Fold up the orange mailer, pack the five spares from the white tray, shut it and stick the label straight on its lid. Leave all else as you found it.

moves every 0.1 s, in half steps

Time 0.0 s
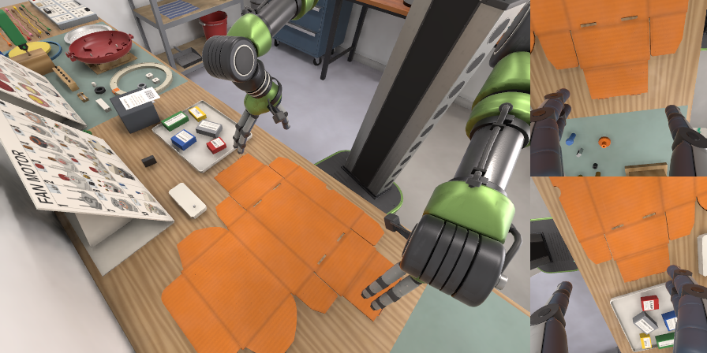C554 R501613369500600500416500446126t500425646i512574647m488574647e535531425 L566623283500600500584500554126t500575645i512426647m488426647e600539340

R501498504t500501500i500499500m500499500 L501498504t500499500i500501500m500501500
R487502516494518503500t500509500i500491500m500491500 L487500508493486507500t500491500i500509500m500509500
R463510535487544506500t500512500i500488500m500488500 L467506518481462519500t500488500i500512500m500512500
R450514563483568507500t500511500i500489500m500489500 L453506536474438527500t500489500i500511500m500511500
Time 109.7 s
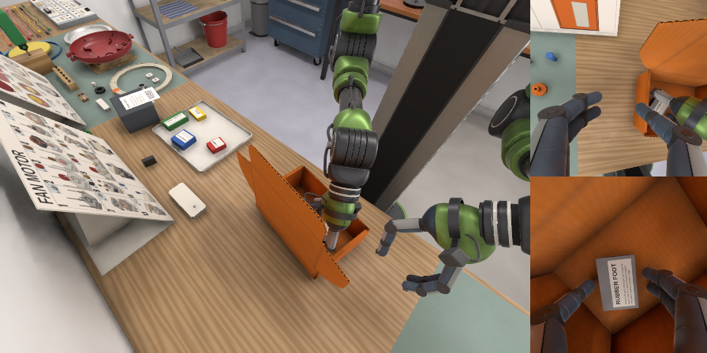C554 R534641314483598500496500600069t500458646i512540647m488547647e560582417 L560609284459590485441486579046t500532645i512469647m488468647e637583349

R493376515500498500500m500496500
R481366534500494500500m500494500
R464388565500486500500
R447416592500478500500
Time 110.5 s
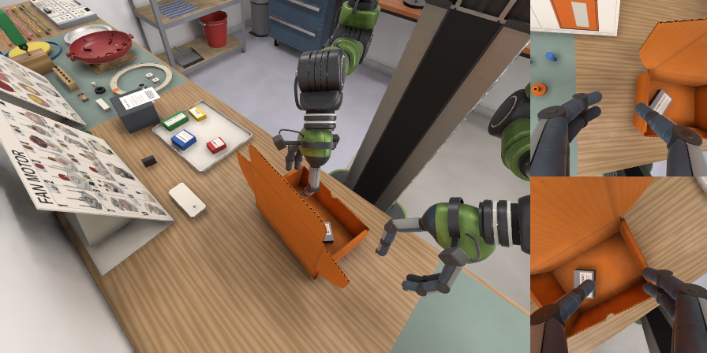C554 R520616338483599496478501597066t500458646i512540647m488541647e563583431 L560609284459590485441486579046t500532645i512469647m488468647e637583349

R418500628502468502500
R411504623502468502500
R402504616500470502500
R395506611500470500500
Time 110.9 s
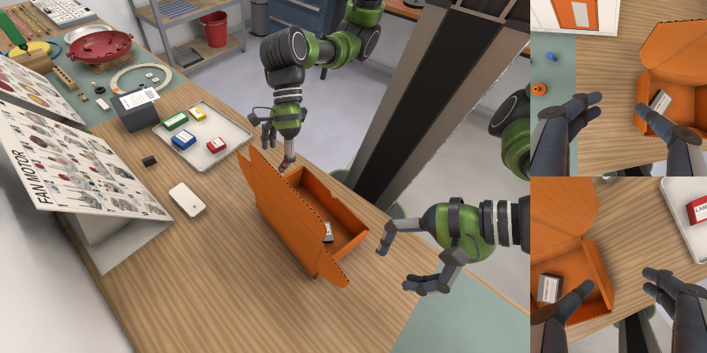C554 R506617356484598493462500592066t500458646i512540647m488541647e567583436 L560609284459590485441486579046t500532645i512469647m488468647e637583349

R388506604500470500500
R383506597500470500500
R375506590502472502500
R370506583502472502500
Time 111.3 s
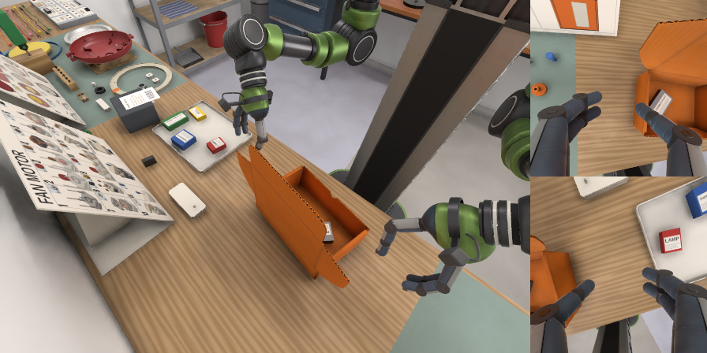C554 R489618371485598490448501585066t500458646i512540647m488541647e563583431 L560609284459590485441486579046t500532645i512469647m488468647e637583349

R365506576502472502500
R362506570502472502500
R355506563501476504500
R348504559499478506500
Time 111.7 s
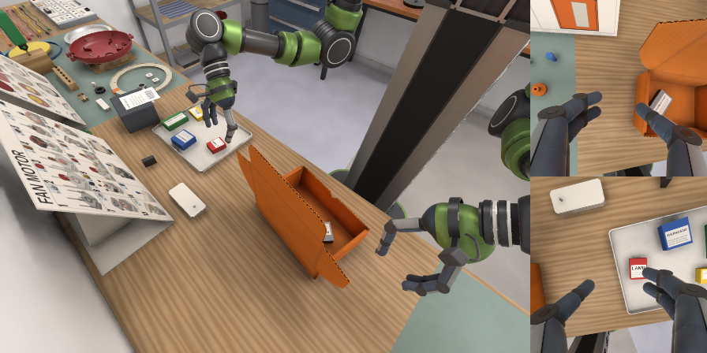C554 R470619380486598488437500578066t500458646i512540647m488541647e547582426 L560609284459590485441487579046t500532645i512469647m488468647e637583349

R341504556499482508500
R337504554500482510500
R339506554500482510500
R349506554501480508500
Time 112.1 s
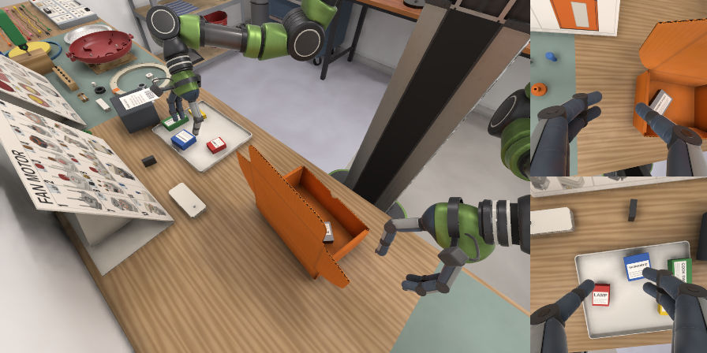C554 R442621389483598486429498570066t500458646i512540647m488541647e527576424 L560609284459590485441487579046t500532645i512469647m488468647e637583349

R391502541
R437498525
R478498512501496504500
hold
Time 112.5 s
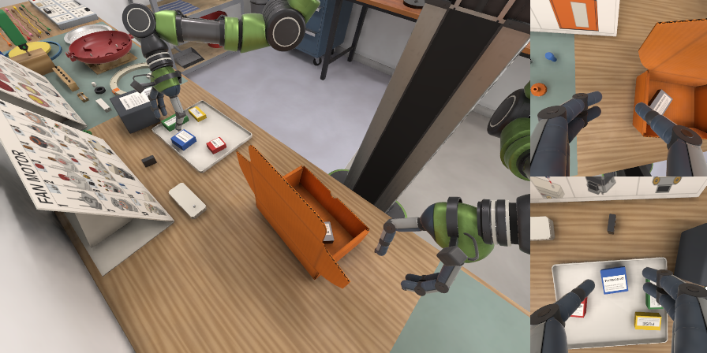C554 R431621393483597485425497566066t500458646i512540647m488541647e514569425 L559609284459590484441487579046t500532645i512469647m488468647e637583349

hold
hold
R511520502501498496500t500496500i500505500m500504500
R519542505503494491500t500493500i500508500m500507500
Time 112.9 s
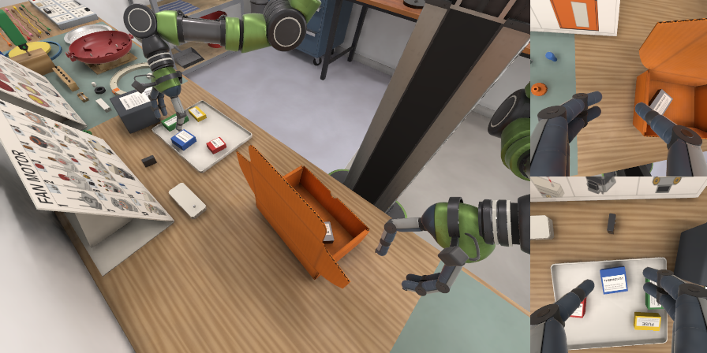C554 R432622393483597486425496566070t500456646i512543647m488543647e514569425 L560609284459590484441487579046t500532645i512469647m488468647e637583349

R528560507502492489500i500507500
R530568507502490489500
R523572506
R515572504501496496500
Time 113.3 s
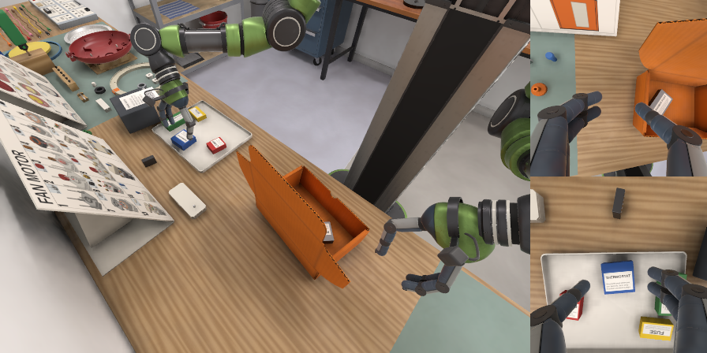C554 R436633394488598486422500562080t500451646i512548647m488548647e514569425 L559609284459590484441487579046t500532645i512469647m488468647e637583349

R509568503
R504558501
R504540501
hold
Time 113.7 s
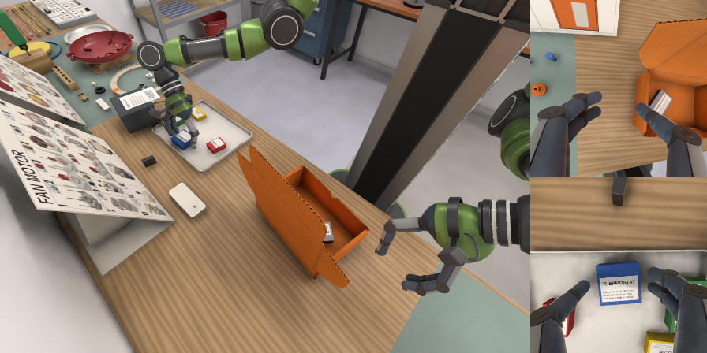C554 R436641394489598486422500562080t500451646i512548647m488548647e513568425 L559609284459590484441487579046t500532645i512469647m488468647e637583349

hold
hold
hold
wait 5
Rt500505500i500495500m500495500
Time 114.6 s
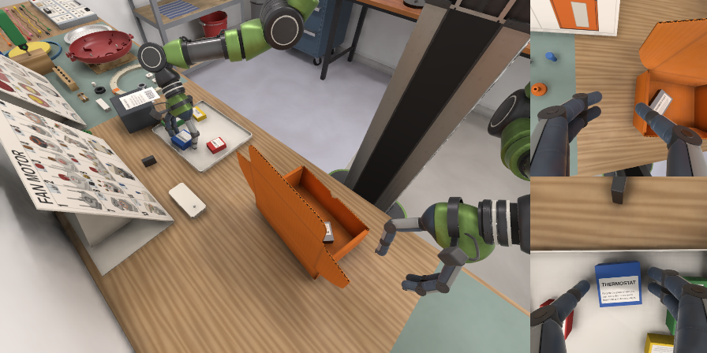C554 R436642394489598486422500562080t500451646i512548647m488548647e513568425 L560609284459590484441487579046t500532645i512469647m488468647e637583349

hold
Rt500505500i500495500m500495500
Rt500505500i500495500m500495500
Rt500505500i500495500m500495500
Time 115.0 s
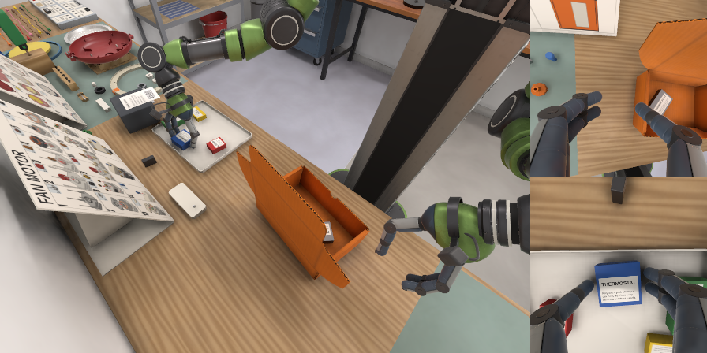C554 R436642394489598486422500562068t500458646i512542647m488544646e513568425 L559609284459590484441487579046t500532645i512469647m488468647e637583349

Rt500505500i500495500m500495500
Rt500505500i500495500m500495500
Rt500505500i500495500m500495500
Rt500505500i500495500m500495500
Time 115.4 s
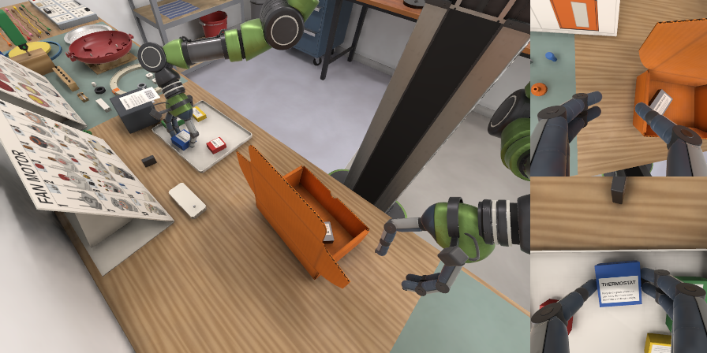C554 R436642394489598486422500562059t500463646i512537647m488540646e513568425 L559609284459590484441487579046t500532645i512469647m488468647e637583349

Rt500505500i500495500m500495500
Rt500501500i500499500m500495500
Rm500495500
R504484499m500495500
R504456499t500503499i500498499m500499500
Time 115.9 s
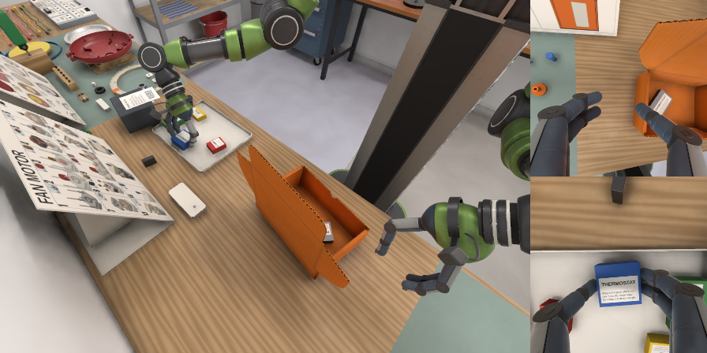C554 R436642394489598486422500562054t500464646i512536647m488535646e513568425 L559609284459590484441487579046t500532645i512469647m488468647e637583349

R514420487500504500500t500510498i500493499m500495499
R536390463498514502500t500517496i500488498m500490498
R547392453499518504500t500518496i500487498m500487498
R542424462i500486498
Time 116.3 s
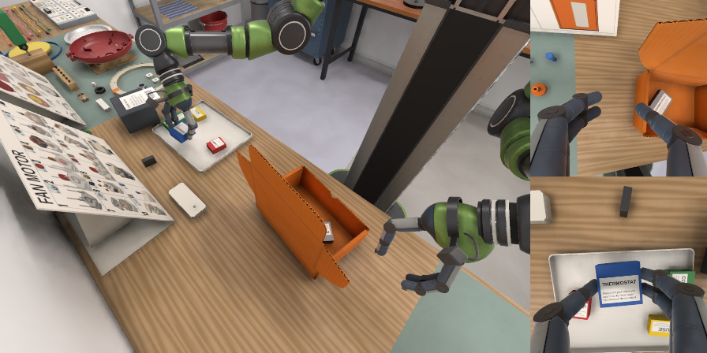C554 R439631392488598487424499565051t500467645i512535646m488535646e519572424 L559609284459590484441487579046t500532645i512469647m488468647e637583349

Rm500486498
hold
hold
hold
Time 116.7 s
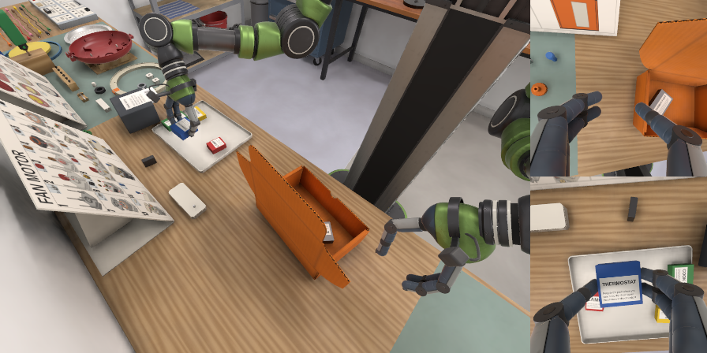C554 R443624388486598487427499568051t500467645i512535647m488535647e522574424 L560609284459590485441487579046t500532645i512469647m488468647e637583349

hold
R546492486500514500500
R590488470500530500500
R631484457500542498500
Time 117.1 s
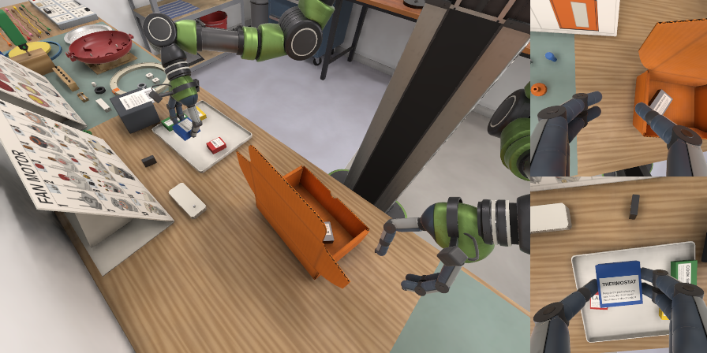C554 R445624387486598487429499570051t500467645i512535647m488535647e527576424 L559609284459590484441487579046t500532645i512469647m488468647e637583349

R648482452498548498500
R654482451498548498500
R654482449498550498500
R651484448500550498500
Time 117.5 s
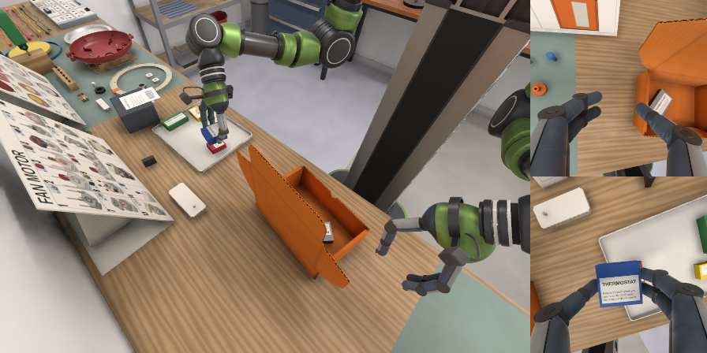C554 R466621380484598491448499586051t500467645i512535647m488535647e550582427 L560609284459590484441487579046t500532645i512469647m488468647e637583349

R651484444500548498500
R648484438498548498500
R644484431498546500500
R637484422498544500500
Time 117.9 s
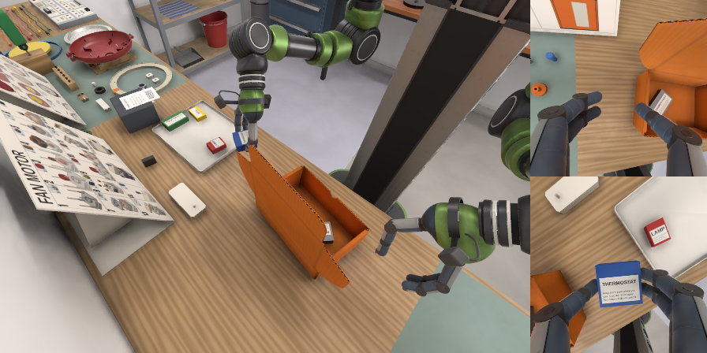C554 R491619370482598497475499597051t500467645i512535647m488535647e568583434 L560609284459590484441487579046t500532645i512469647m488468647e637583349

R628486409498542498500
R614490395498538498500
R599494382496534499500
R585500370496528499500
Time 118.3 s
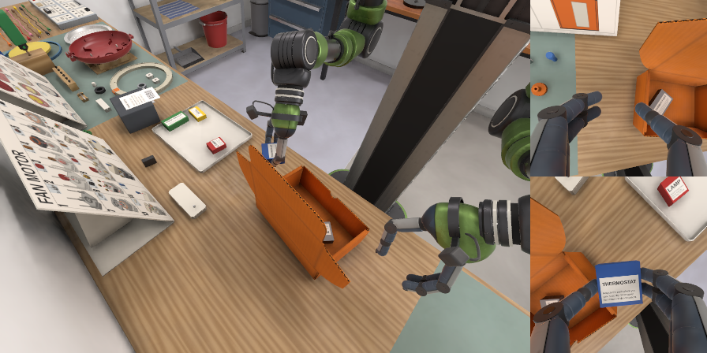C554 R509618355482598501496499600051t500467645i512535647m488535647e569583439 L560609284459590484441487579046t500532645i512469647m488468647e637583349

R572508362496524499500
R561532368498520498500
R551562384498518498500
R537598419
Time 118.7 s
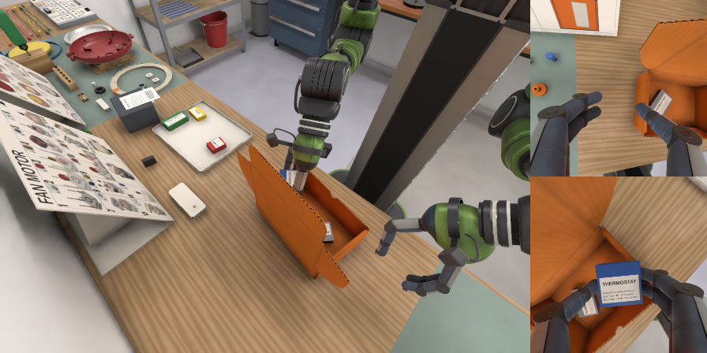C554 R519621335483598502508499600051t500467645i512535647m488535647e562583430 L560609284459590484441487579046t500532645i512469647m488468647e637583349

R523622456
R509612484
R502584500
R500554502
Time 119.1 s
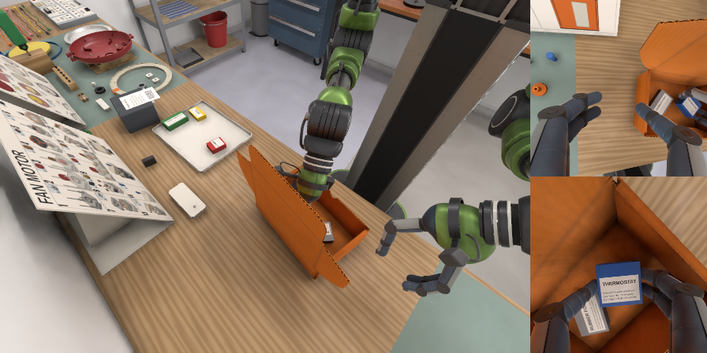C554 R522638329483599502511500599051t500467645i512535647m488535647e562583427 L560609284459590485441487579046t500532645i512469647m488468647e637583349

R500534502
hold
R500508502
hold
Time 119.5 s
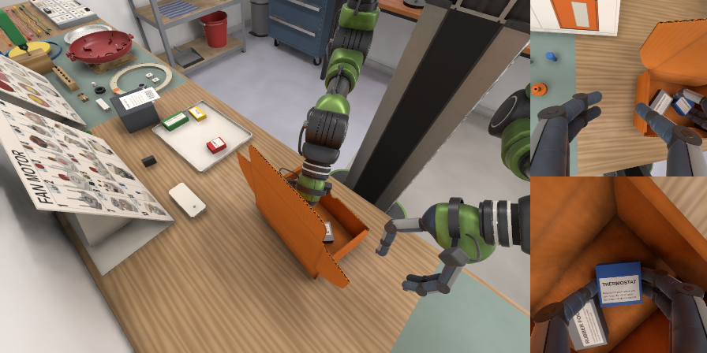C554 R522642329483599502511500599051t500467645i512535647m488535647e562583427 L560609284459590485441486579046t500532645i512469647m488468647e637583349

hold
Rt500512498i500489498m500490498
Rt500504500i500496500m500496500
Rt500499500i500501500m500501500
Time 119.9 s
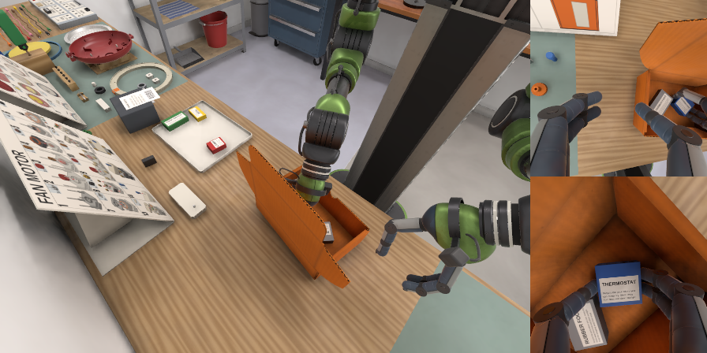C554 R522642329483599502511500599051t500466645i512535646m488535647e562583427 L560609284459590485441486579046t500532645i512469647m488468647e637583349

R500500502500500500500t500498500i500503500m500502500
Rt500497500i500504500m500504500
R500500502t500497500i500504500m500505500
Rt500491500i500507500m500510500
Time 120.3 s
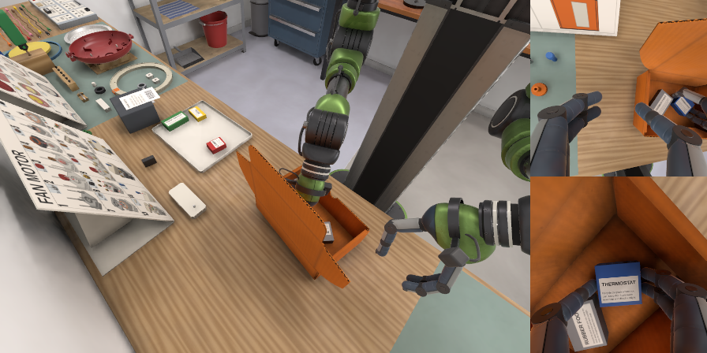C554 R522642329483599502511500599059t500462645i512539647m488538646e562583427 L560609284459590485441486579046t500532645i512469647m488468647e637583349

Rm500511500
Rm500510500
Rm500507500
R500492502
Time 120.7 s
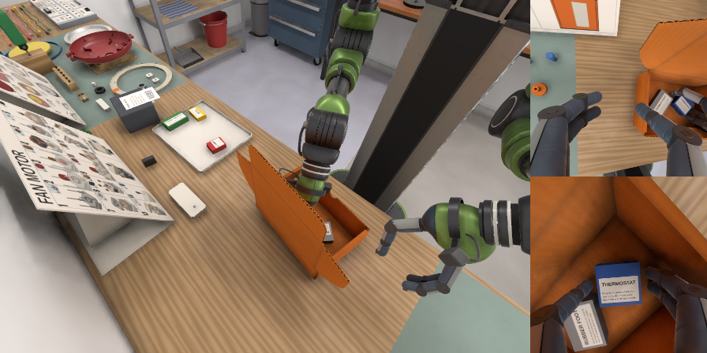C554 R522642329483599502511500599073t500455645i512544647m488547647e562583427 L560609284459590485441486579046t500532645i512469647m488468647e637583349

R500454502
R499408504m500499500
R494374515500498500500m500495500
R487364533500494500500
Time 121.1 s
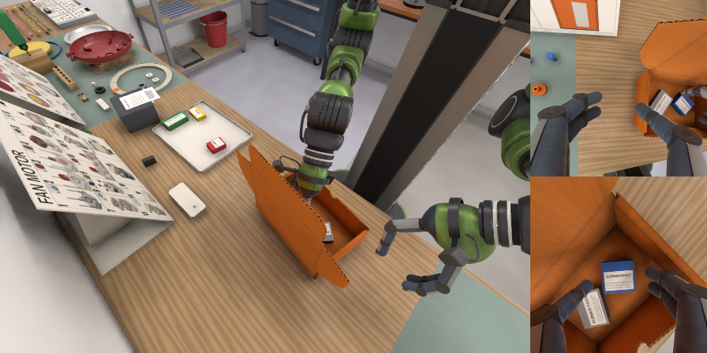C554 R521630330483599502510500599073t500455645i512544647m488547647e562583427 L560609284459590485441486579046t500532645i512469647m488468647e637583349

R472384564500486500500
R456414597500480500500
R444450621500474500500
R436476635500472500500
